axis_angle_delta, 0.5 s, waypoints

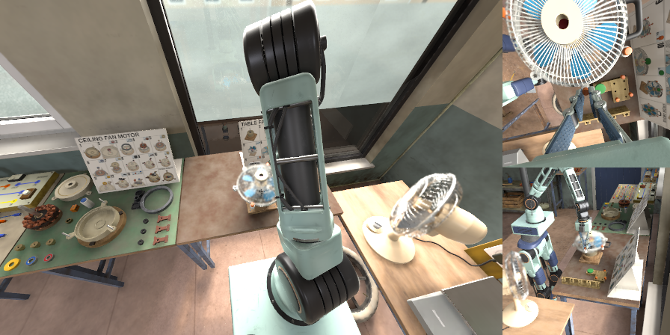R 442 -128 187, 0 -1 -100, 100 2 0, 14. Base. Camera -4 121 790, 65 -12 -75, -18 -98 0

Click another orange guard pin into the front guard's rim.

position: 0.0 0.0 -1.1; rotation: 0.07 -0.16 0.98 0.3; gripper: 0.0
base: 0.1 -0.1 0.0
